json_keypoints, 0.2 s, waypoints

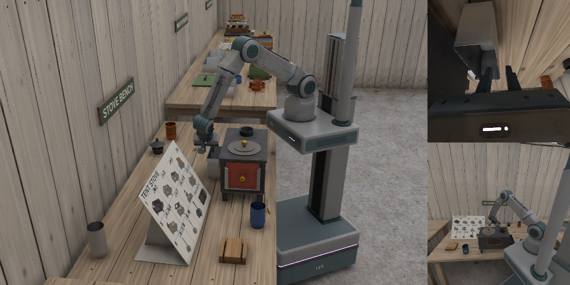R 523 -12 779, -27 -50 -82, 88 -48 0, 26. Base. Camera 1087 1587 1625, -31 -85 -43, -94 35 -2
{"arm": {"points": [556.2, 47.8, 877.2, 503.2, -1.4, 778.6, 543.8, -23.3, 778.6]}, "base": [0.0, 0.0, 0.000]}

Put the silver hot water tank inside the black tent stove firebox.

{"arm": {"points": [555.8, 48.0, 862.4, 502.9, -1.2, 763.8, 543.5, -23.2, 763.8]}}
